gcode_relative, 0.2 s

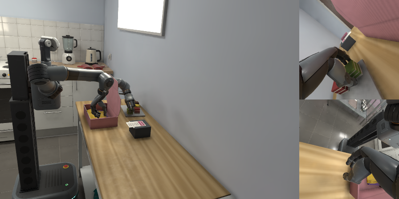R 359 -378 945, 37 -7 -93, -83 42 -36, 26, tips 17 25 123, 25 68 124, 6 68 124, -15 69 121. L 638 -99 844, 18 -31 -93, 8 95 -30, 57, tips 17 -10 124, 27 -84 125, 6 -84 124, -13 -40 66. Base. Camera 137 -1598 1478, 38 87 -32, 92 -37 9

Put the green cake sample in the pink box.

T1 G91 G1 X0.0 Y0.0 Z0.0 A0.0 B0.0 C0.0 S26.1
T2 G91 G1 X-0.4 Y-0.5 Z-5.0 A0.0 B0.0 C0.0 S57.4
